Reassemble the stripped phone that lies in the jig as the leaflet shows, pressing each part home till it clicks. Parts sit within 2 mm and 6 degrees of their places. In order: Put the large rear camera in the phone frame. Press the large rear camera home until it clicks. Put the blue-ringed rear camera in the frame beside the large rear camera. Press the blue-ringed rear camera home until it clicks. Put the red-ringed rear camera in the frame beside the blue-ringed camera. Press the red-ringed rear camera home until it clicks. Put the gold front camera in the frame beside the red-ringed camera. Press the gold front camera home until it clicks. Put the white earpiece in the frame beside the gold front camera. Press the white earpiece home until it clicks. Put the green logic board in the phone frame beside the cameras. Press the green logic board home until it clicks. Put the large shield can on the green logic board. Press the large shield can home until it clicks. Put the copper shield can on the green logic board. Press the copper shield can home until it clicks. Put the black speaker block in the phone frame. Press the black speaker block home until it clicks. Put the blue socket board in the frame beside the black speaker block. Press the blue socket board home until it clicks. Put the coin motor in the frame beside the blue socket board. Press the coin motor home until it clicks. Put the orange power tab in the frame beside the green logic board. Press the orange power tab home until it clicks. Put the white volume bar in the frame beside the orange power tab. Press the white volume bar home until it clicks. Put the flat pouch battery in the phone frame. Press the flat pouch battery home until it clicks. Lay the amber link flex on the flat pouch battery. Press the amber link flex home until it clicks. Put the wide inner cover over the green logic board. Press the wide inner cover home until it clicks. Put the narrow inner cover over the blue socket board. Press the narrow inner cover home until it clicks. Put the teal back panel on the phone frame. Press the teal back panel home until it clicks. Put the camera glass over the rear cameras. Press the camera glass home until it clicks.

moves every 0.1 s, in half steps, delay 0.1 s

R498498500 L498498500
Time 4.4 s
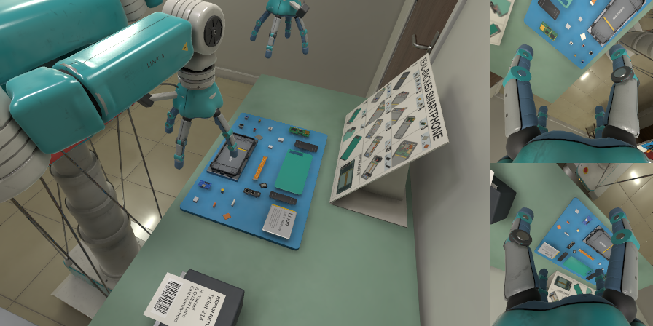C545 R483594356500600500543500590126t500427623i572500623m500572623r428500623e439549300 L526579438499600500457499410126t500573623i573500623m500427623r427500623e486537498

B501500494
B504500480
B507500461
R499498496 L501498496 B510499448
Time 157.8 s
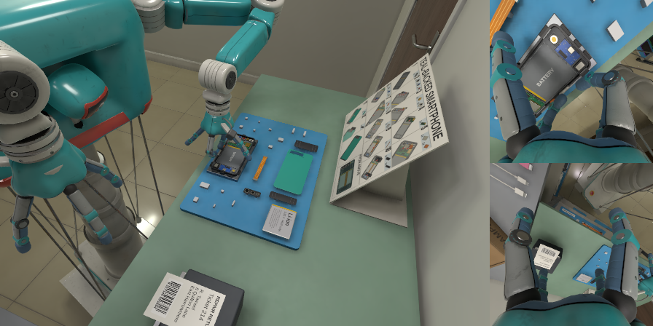C545 R441593312500600500560500580126t500427623i572500623m500572623r428500623e391550263 L488639394495598481466481408023t500518611i593500611m500481611r408500613e516567469

L493506481480500511500i503500498r497500497e494506516
L495512487488500509500r497500497e497512511
L496510493493500504500r498500498e498514507
L498506499
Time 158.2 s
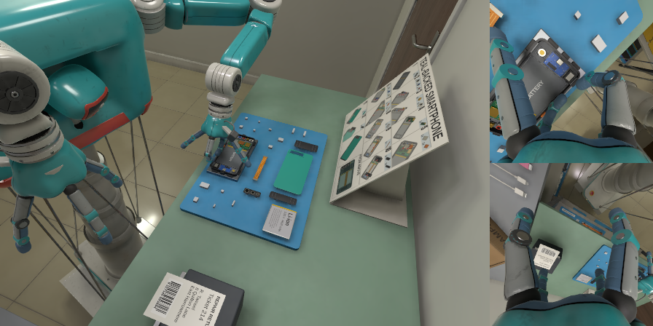C545 R441593312500600500560500580126t500427623i572500623m500572623r428500623e391550263 L486641391489595471467469411023t500518611i595500609m500481611r405500610e515569472

L498506500i501500499
L498506500
L498508500m500500501
L498510500
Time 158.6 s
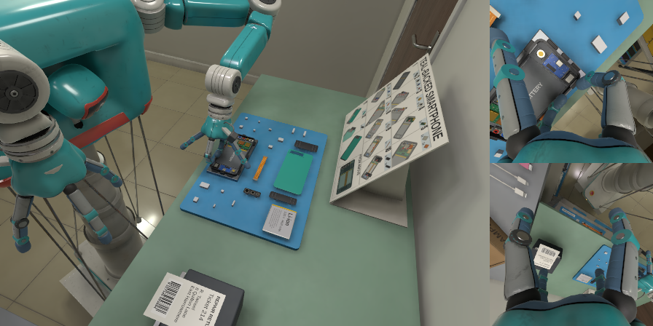C545 R441593313500600500560500580126t500427623i572500623m500572623r428500623e391550263 L486641391490595471467469411022t500518611i595500610m500482610r404500609e515569472

L498510500
L498512499
L498512499499500502500m500499502
Lm500498503
hold
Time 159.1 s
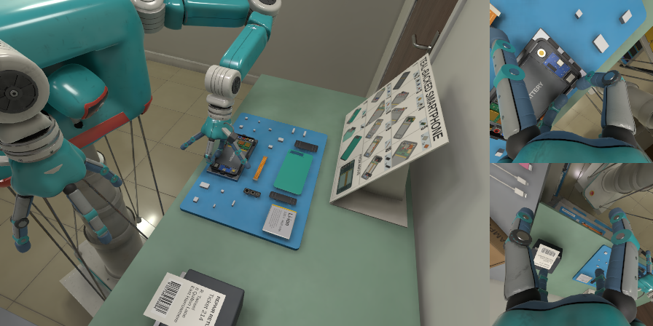C545 R441593313500600500560500580126t500427623i572500623m500572623r428500623e391550263 L487642391490596472467470410021t500518611i595500610m500483609r404500609e516569471

Lm500497504
L497508497
L499492496m500497504
L504478491499500502500m500497504
L522468474502500500500m500499501
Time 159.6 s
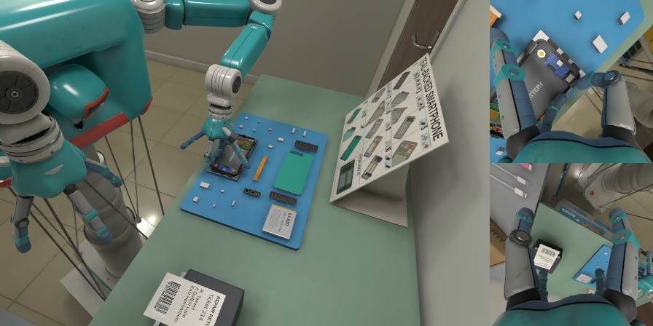C545 R442593312500600500560500580126t500427623i572500623m500572623r428500623e391550263 L487640390489595472467470410024t500518611i595500610m500480613r404500609e516568471

L540466455505500497500t500504500m500498498
L554474437509500496500t500507500m500495498
L564482428513500495500t500503500m500498498
L568488425515500494500t500508500m500491499e513496414
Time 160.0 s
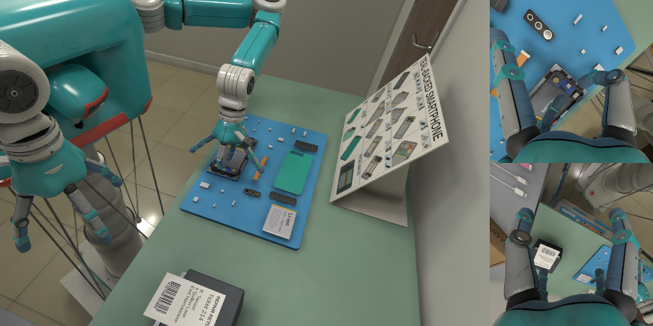C545 R442593312500600500560500580126t500427623i572500623m500572623r428500623e391550263 L498635377492597479466478409032t500523611i595500610m500477612r404500609e519567458

L568490425513500495500t500503500m500497500e508492409
L566496426513500495500t500508501m500490503e502500411
L568500425513500495500t500503502m500497500
L568502425513500495500t500506504m500490506
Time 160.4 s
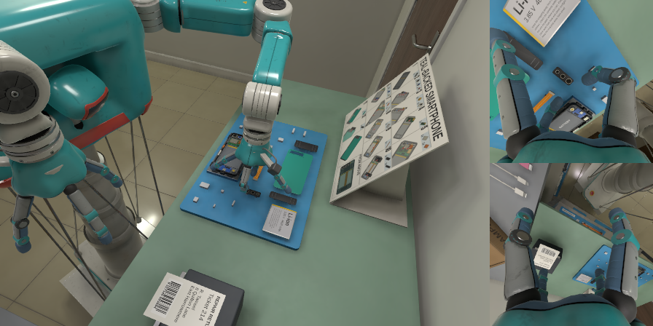C545 R442593312500600500560500580126t500427623i572500623m500572623r428500623e391550263 L513634361495599490465489407047t500530612i595500610m500470613r404500609e520567438

L564508428513500493500t500505504m500494504
L555512439511500493500t500511509m500487510
L545516451509500496500t500515508m500485507
L531518469505500497500
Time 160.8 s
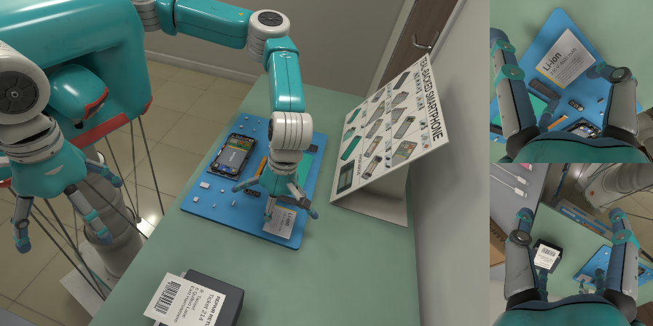C545 R441593312500600500560500580126t500427623i572500623m500572623r428500623e391550263 L525638348498600499465498406072t500541622i595500610m500456622r404500609e515569419

L518518483m500494501
L509510494
Lt500502500
hold
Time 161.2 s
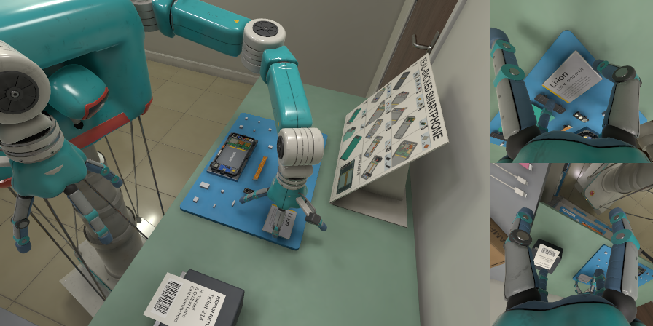C545 R441593312500600500560500580126t500427623i572500623m500572623r428500623e391550263 L528640345499600499465499407084t500549623i595500610m500451623r404500609e514571415

hold
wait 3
L498502500502498500500
L498508500
L498510500500500498500
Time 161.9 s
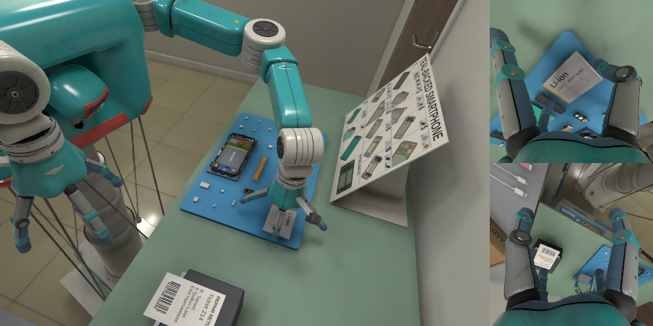C545 R442593312500600500560500580126t500427623i572500623m500572623r428500623e391550263 L528641345500600500465500406085t500549623i595500610m500451623r404500609e513572415

L498508500
L498506500
L498504500
hold
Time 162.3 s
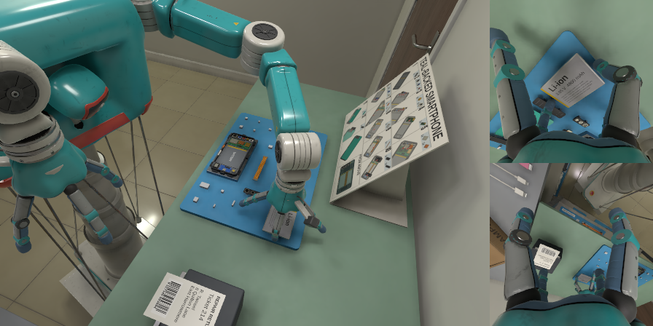C545 R441593312500600500560500580126t500427623i572500623m500572623r428500623e391550263 L528643345500600500465500406085t500549623i595500610m500451623r404500609e513573415

hold
Lm500501500
Lt500495500i500500499m500507500r502500502
Lt500497500i501500499m500503500r499500500
L498498500t500496500m500505500
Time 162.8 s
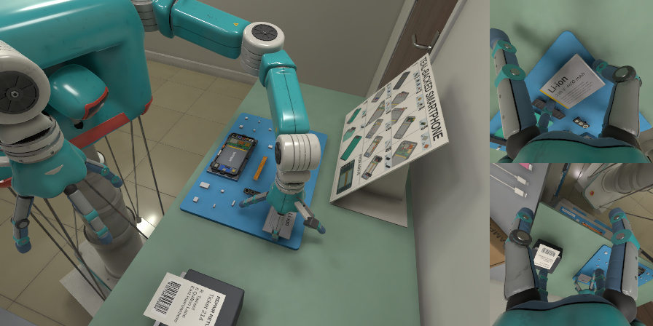C545 R442593312500600500560500580126t500427623i572500623m500572623r428500623e391550263 L528644345500600499465500406079t500546623i594500611m500454623r404500609e513573415

Lt500496499m500505498
Lt500501500m500501500
Lt500497500i501500499m500506500r500500499
Lt500496500i499500501r502500502
Lt500495500i498500502m500507500r503500502
Lt500495500i498500502r502500502
Li498500502r502500501
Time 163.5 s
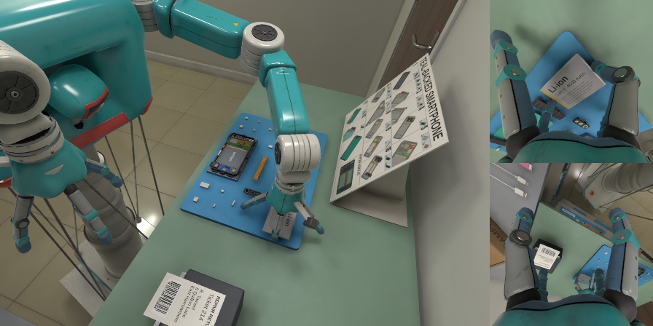C545 R442593312500600500560500580126t500427623i572500623m500572623r428500623e391550263 L528644345500600499465500406076t500546623i592500613m500456623r409500613e513573415

Lr504500503
hold
L499494502i499500501r504500503
L497480505
L493466512
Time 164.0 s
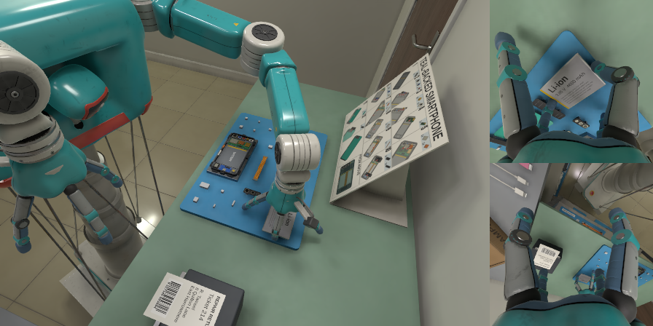C545 R442593312500600500560500580126t500427623i572500623m500572623r428500623e391550263 L528643345500600499465500406076t500545623i590500614m500456623r413500616e513572415

L481464532
L468470553
L461476572
L455482584
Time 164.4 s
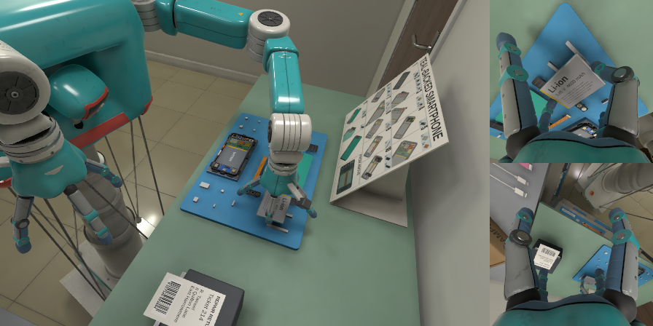C545 R442593312500600500560500580126t500427623i572500623m500572623r428500623e391550263 L522636356501600499465500406076t500545623i590500614m500456623r414500617e518567427

L450486587
L450490587
L450496587
L450500587
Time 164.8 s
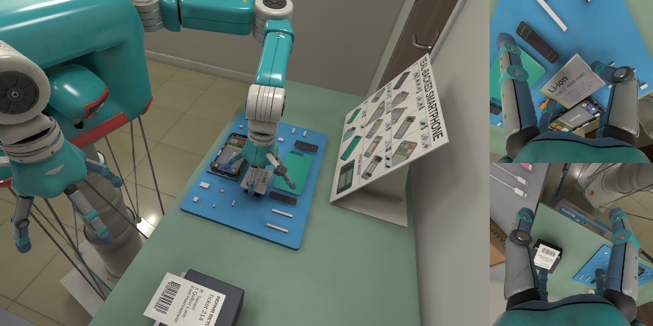C545 R441593312500600500560500580126t500427623i572500623m500572623r428500623e391550263 L512635374501600499465499406076t500545623i590500614m500456623r414500617e520564445

L450502587
L453504582
L460508570e491492556
L467512558502500501500e493494545
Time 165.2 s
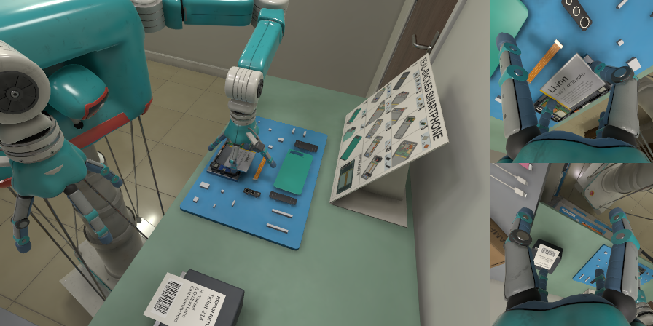C545 R441593312500600500560500580126t500427623i572500623m500572623r428500623e391550263 L502636392500600499465499406076t500545623i590500614m500456623r414500617e519562460

L477514539e495502530
L486516524e498504515
L493508512e498504509
Le500500502
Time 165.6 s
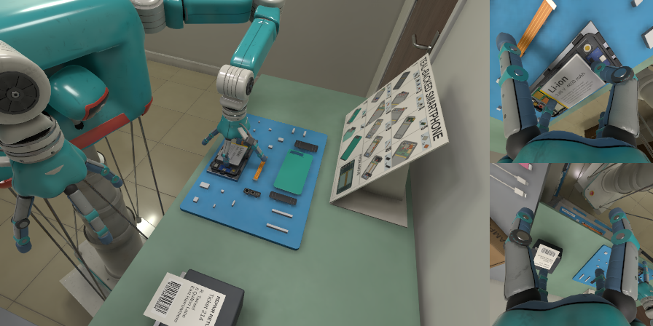C545 R442593312499600500560500580126t500427623i572500623m500572623r428500623e391550263 L499640398500600500465500406076t500545623i590500614m500456623r414500617e518563465

hold
hold
hold
hold
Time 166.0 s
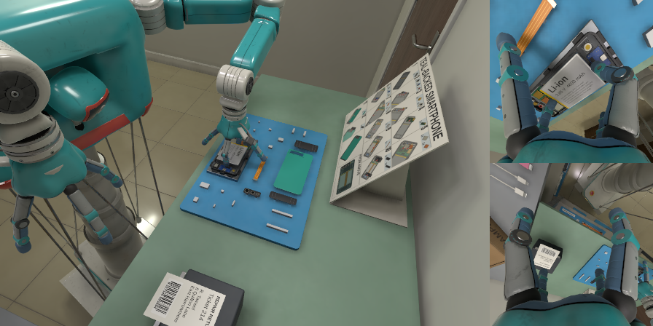C545 R442593312500600500560500580126t500427623i572500623m500572623r428500623e391550263 L499639398500600500465500406076t500545623i590500614m500456623r414500617e518563464

L498498500
hold
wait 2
L498500500
L500504500
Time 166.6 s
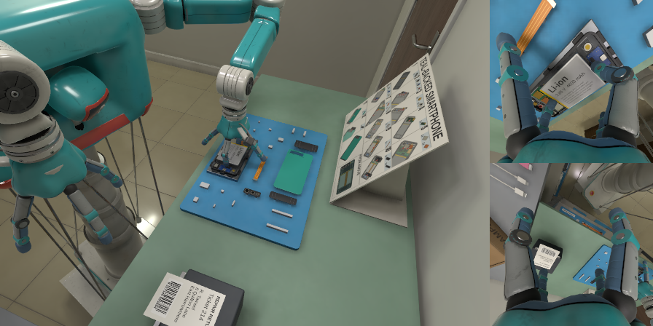C545 R441593312500600500560500580126t500427623i572500623m500572623r428500623e391550263 L499640398500600500465500406076t500545623i590500614m500456623r414500617e518563464

L500506500
hold
L498500500
Lt500497500m500505500
Lt500499500m500502500
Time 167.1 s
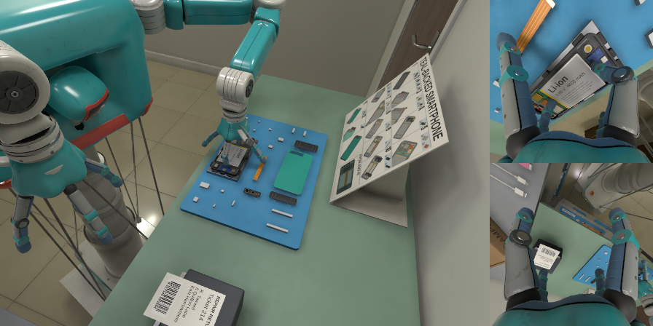C545 R441593312500600500560500580126t500427623i572500623m500572623r428500623e391550263 L499641397500600500465500406076t500545623i590500614m500456623r414500617e518564464

Lt500501500m500499500
Lt500502500m500498500
Lm500497500
L499500502
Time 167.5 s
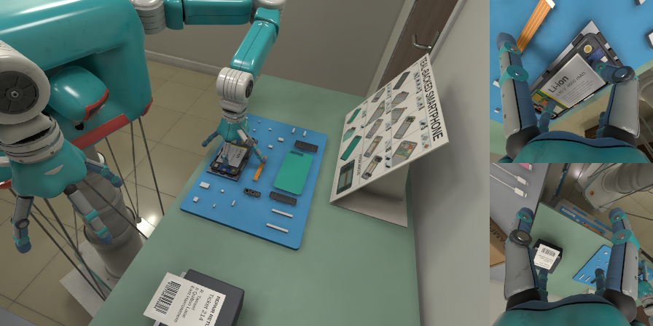C545 R441593312500600500560500580126t500427623i572500623m500572623r428500623e391550263 L499641397500600500465500406079t500548623i590500614m500455623r414500617e518564464

hold
hold
L500496502t500501500m500497500
L499494502m500496500
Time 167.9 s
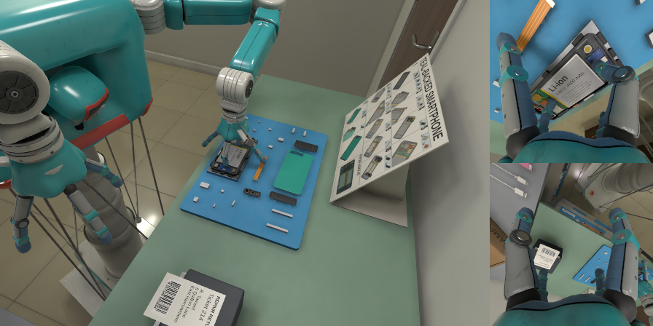C545 R441593312500600500560500580126t500427623i572500623m500572623r428500623e391550263 L499641398500600500465500406079t500548623i590500614m500455623r414500617e518564464

L498492500
L500490500t500499500i503500498m500499500r495500497
L500490500i505500496r493500494
L498490500i504500497r492500494
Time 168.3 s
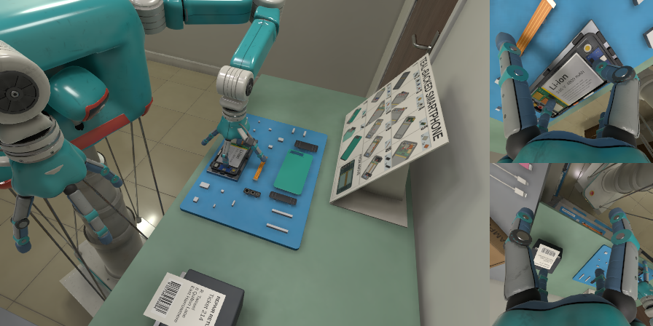C545 R441593312500600500560500580126t500427623i572500623m500572623r428500623e391550263 L499640398500600500465500406082t500547623i591500613m500452623r411500614e518563464

L498490500i503500497r494500495
L498492500i503500497r496500497
L499496502
L499500502t500496500m500504500r498500498
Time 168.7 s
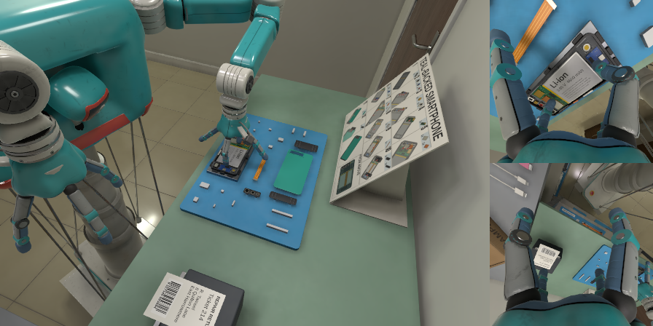C545 R441593312500600500560500580126t500427623i572500623m500572623r428500623e391550263 L499639398500600500465500406081t500547623i595500609m500452623r405500610e518562464

L497504503m500505500
L496504501t500496499m500505500
L498502500t500495497m500505498
L500502500t500495496m500505497
